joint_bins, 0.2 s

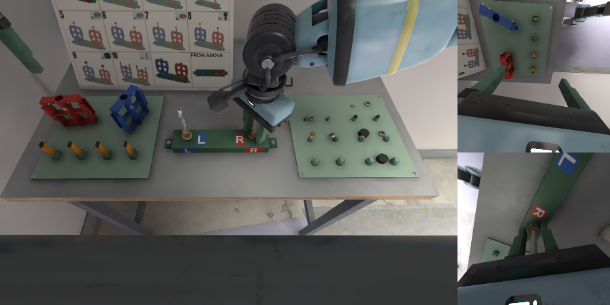R joints 133 20 -111 103 -81 71 -51, 470 -56 45, 0 0 -100, 76 65 1, 30. L joints 139 66 -91 116 -75 102 -49, 433 331 198, -1 1 -100, -99 17 1, 110. Torso joints 378. Base. Head 0 60. Camera 191 0 437, 50 0 -87, 0 -100 0

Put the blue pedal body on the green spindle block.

129 132 129 125 130 130 121 69 126 124 127 126 126 125 144 162 128 128 128 128 128 128
